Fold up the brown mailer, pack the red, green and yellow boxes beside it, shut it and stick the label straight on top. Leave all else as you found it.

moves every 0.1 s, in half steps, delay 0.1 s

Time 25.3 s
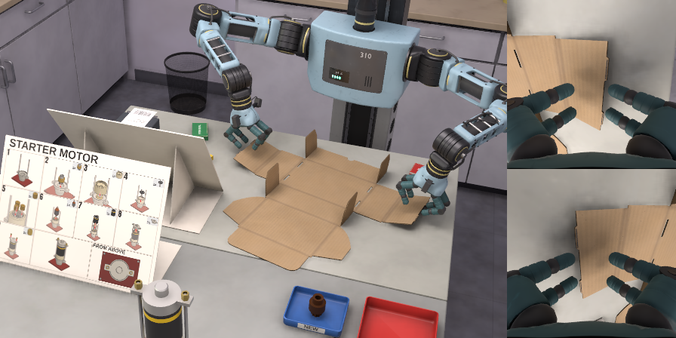C534 R506778680524596485581471449040t519473612i519528613m481528613r481473612e468710760 L617778611476596515581528449040t519528612i519472612m481472612r481527612e681723659

R536510480490500486500 L466510523507500514500
R544494476 L456494531
R551468473497500498500 L450470534501500503500
R553444470502500504500 L447444535498498496500
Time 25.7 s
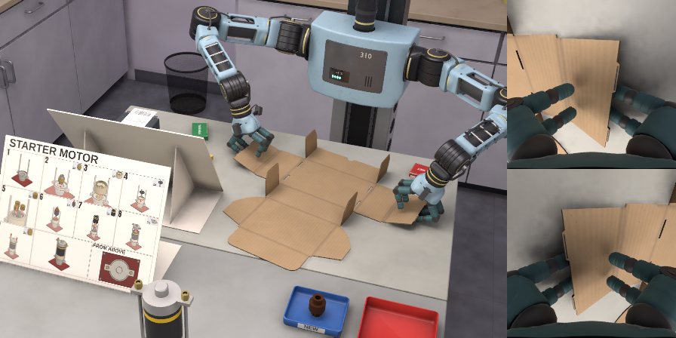C534 R510781677531593481579464451040t519472612i519528613m481528613r481472612e468711758 L612780613470593519579536450040t519528613i519472612m481472612r481528613e681724659

R551422469507500512500 L450424534493500488500
R553416470511500519500e536434426 L450414534489500481500
R559414464515500524500e551418414 L444414540485500476500
R568418461516500527500e567416403 L433418545484500473500
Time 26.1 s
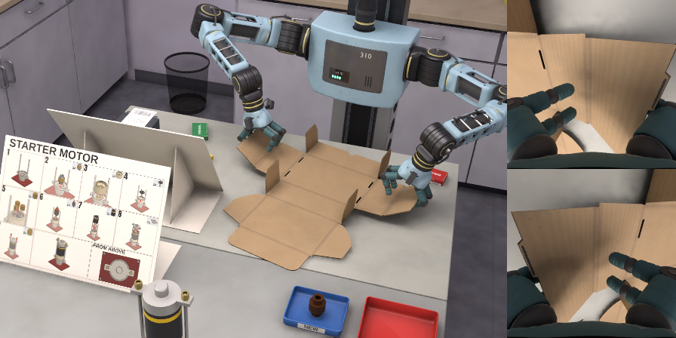C534 R519769672525596485581471450041t519472613i519528613m481528613r481471613e473701747 L604769619475596515581529450041t519529613i519472612m481472612r481529613e677719657

R578428453516500527500e579426396 L422430552483500475500
R588440447514500523500e587440397 L414442556486500477500r500499499
R595452444509500515500 L406452561491500485500
R599460442 L405462563e419466479
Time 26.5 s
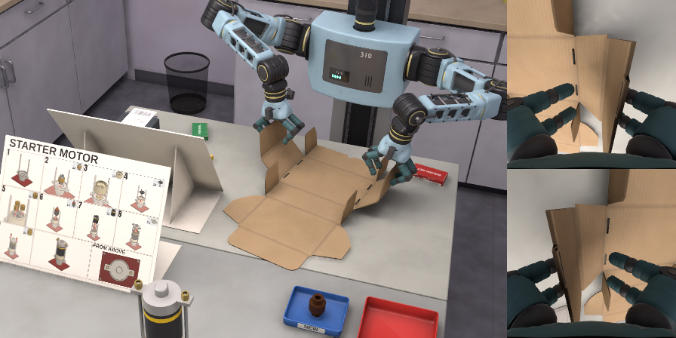C534 R529759666512599492584486448041t519471613i519528613m481528613r481471613e482692734 L594760625487599507584515448041t519529613i519472612m481472612r481529613e669715653

R592478450 L412476560t500499499
R574488459 L428488549
R530470486 L472470522
R488442511 L512442496
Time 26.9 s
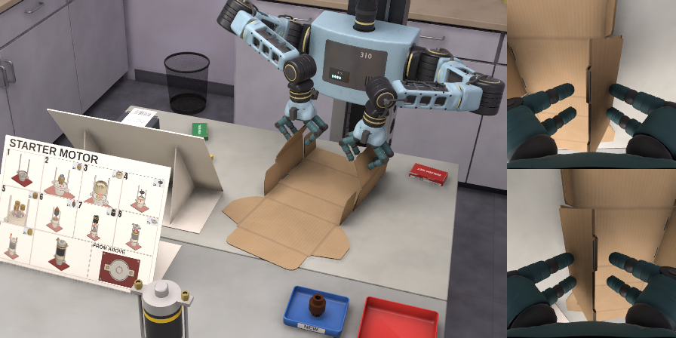C534 R544755656509600495584490447041t519471613i519528613m481528613r481472613e496689721 L579755634491599505585510448040t519528612i519472612m481472612r481528612e656710650

R457430530 L543428478
R446434539 L554432471
R444446540 L557444467
R446454536 L554454468
